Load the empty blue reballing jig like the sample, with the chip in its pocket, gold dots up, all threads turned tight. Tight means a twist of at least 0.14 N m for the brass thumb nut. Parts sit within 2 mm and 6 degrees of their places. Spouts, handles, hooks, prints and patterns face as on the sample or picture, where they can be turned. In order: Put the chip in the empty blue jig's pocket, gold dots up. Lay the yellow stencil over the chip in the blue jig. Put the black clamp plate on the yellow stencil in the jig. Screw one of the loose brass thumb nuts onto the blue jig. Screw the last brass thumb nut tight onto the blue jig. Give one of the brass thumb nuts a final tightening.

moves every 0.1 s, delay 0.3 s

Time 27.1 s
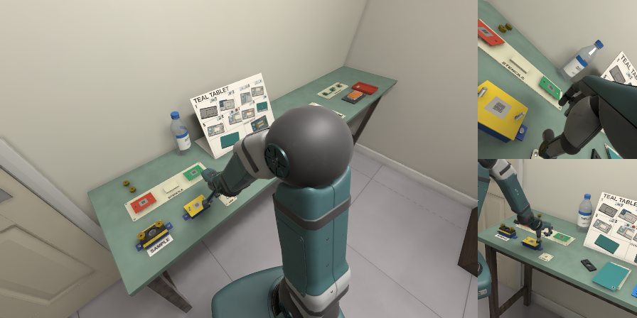C544 R474656373491597524449475582029t516517612i515578615m506544574e520538296

R538502538504510500500t500503499i500498500m500500499
R538504538501510499500t500511497i501490496m500500497
R538506539498510499500t500501499i500499499m500500501
R539508539495510499500t501505497i501495495m500500498
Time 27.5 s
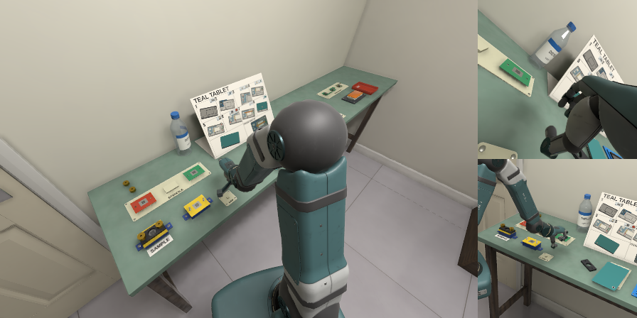C544 R489656389494594534462466586027t516518608i516576610m506544573e522541304

R538509538493510499500t500491500i499509500m500500502
R537509536493509499500i499507500
R532508530494508500500m500500502
R524506523495506500500
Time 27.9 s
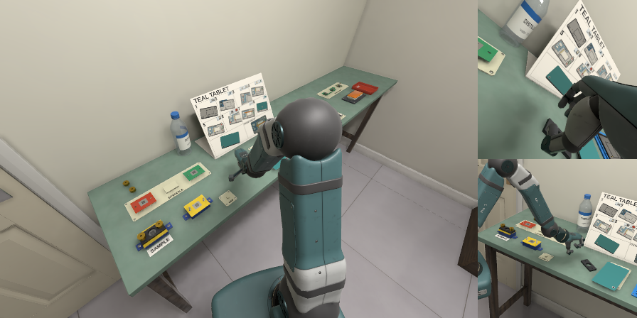C544 R504659405499596528475472593019t516523606i517571606m506544572e526545313

R514502513497503500500
hold
R502500500
R501500500
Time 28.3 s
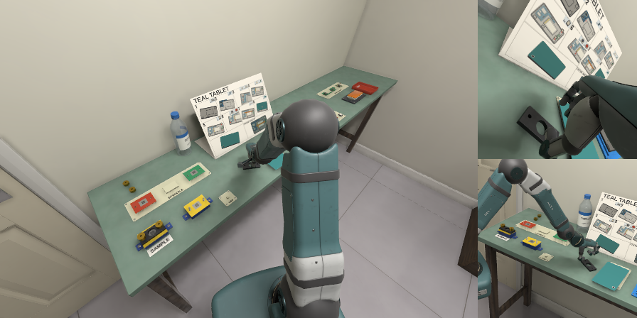C545 R514662415502598521483480597030t516516607i516578608m506544574e528549319

hold
hold
R500510500494501500500
R500520500488502500500
R500525501487502500500
